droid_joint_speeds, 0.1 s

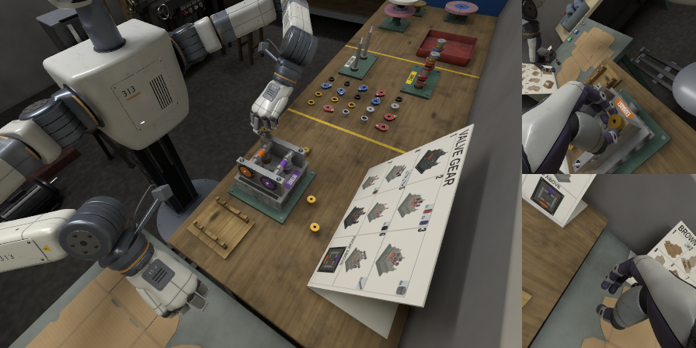R joints 103 65 -96 112 71 -68 49, 564 -285 135, -1 0 -100, 100 5 -1, 24, tips 15 27 124, 23 66 126, 7 67 125, -9 40 66, -21 39 59. L joints 113 54 -103 111 131 -65 -50, 438 137 166, 1 1 -100, 16 99 1, 15, tips 13 -31 123, 24 -65 127, 6 -58 124, -10 -43 56, -22 -42 51. Torso joints 624. Camera 766 -271 657, -40 44 -80, 80 60 -6

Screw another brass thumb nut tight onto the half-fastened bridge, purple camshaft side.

[0.00, -0.02, 0.00, -0.02, 0.00, 0.00, 0.00, 0.75, 0.000, 0.000, 0.000, 0.000, 0.000, 0.000, 0.000, 0.000, 0.000, 0.000, 0.000, 0.000, 0.000, 0.000, 0.000, -0.32, -0.54, 0.30, -0.63, 0.31, -1.15, -1.57, 0.98, 0.002, 0.011, 0.002, 0.000, 0.000, 0.000, 0.000, 0.000, 0.000, 0.000, 0.000, 0.000, 0.000, 0.000, 0.000, -0.001]
